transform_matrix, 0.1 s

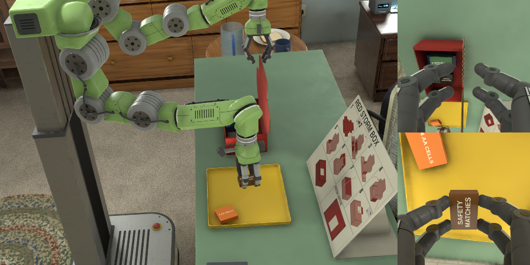R 539 -345 89, 1 0 -100, -15 99 -1, 31, tips 18 -23 146, 18 24 146, -18 23 146, -18 -24 146. L 623 150 238, -1 -19 -98, 100 2 -1, 26, tips 18 21 147, 18 -22 147, -18 -21 146, -18 21 147. Base. Camera 453 -1561 1172, -4 81 -59, 100 -1 -8
right matrix: -0.988 -0.152 0.010 0.539 -0.152 0.988 -0.004 -0.345 -0.009 -0.005 -1.000 0.089; gripper: 0.031; thumb: 0.018 -0.023 0.146; index: 0.018 0.024 0.146; middle: -0.018 0.023 0.146; ring: -0.018 -0.024 0.146
left matrix: -0.021 1.000 -0.010 0.623 0.981 0.019 -0.191 0.150 -0.191 -0.014 -0.982 0.238; gripper: 0.026; thumb: 0.018 0.021 0.147; index: 0.018 -0.022 0.147; middle: -0.018 -0.021 0.146; ring: -0.018 0.021 0.147
base: 0.000 0.000 0.000

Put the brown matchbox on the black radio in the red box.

right matrix: -0.993 -0.120 0.001 0.544 -0.120 0.993 0.002 -0.288 -0.001 0.002 -1.000 0.103; gripper: 0.016; thumb: 0.018 -0.013 0.144; index: 0.018 0.010 0.142; middle: -0.018 0.011 0.142; ring: -0.018 -0.011 0.142
left matrix: -0.021 1.000 -0.010 0.623 0.981 0.019 -0.191 0.151 -0.191 -0.014 -0.982 0.238; thumb: 0.019 0.021 0.147; index: 0.018 -0.021 0.147; middle: -0.018 -0.021 0.147
